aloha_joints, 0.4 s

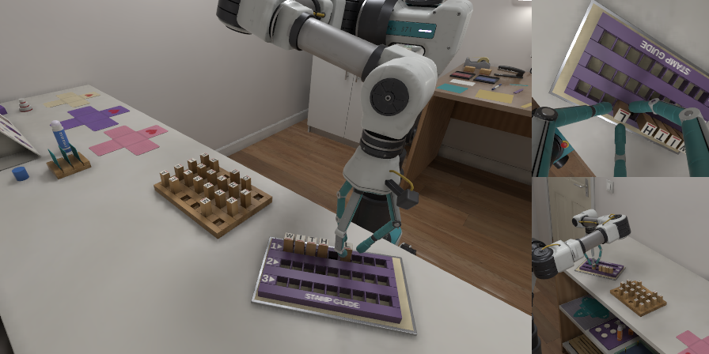R joints 106 9 -105 101 96 -78 156, 540 102 59, 4 -5 -100, 42 -91 6, 27, tips 0 -20 200, 18 10 200, -17 10 200. Torso joints 281. Base. Camera 950 221 477, -66 -51 -56, -61 79 0
[1.855, 0.149, -1.826, 1.765, 1.676, -1.368, 2.720, 0.16, 0.000, -0.020, 0.200, 0.018, 0.010, 0.200, -0.017, 0.010, 0.200, 0.281, 0.000, 0.000, 0.000]

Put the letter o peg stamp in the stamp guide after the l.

[1.907, 0.238, -1.794, 1.847, 1.721, -1.401, 2.462, 0.15, 0.000, -0.019, 0.200, 0.018, 0.010, 0.199, -0.017, 0.010, 0.200, 0.281, 0.000, 0.000, 0.000]
